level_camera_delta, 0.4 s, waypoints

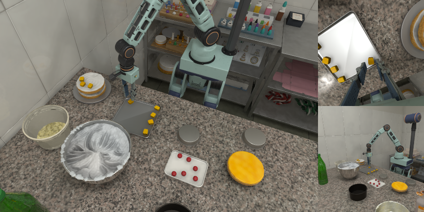R -123 846 796, 0 100 0, -82 0 57, 33. Base. Camera 1784, 3 76 65, 100 -3 0

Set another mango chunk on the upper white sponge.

R501538501500502500503 B500500500
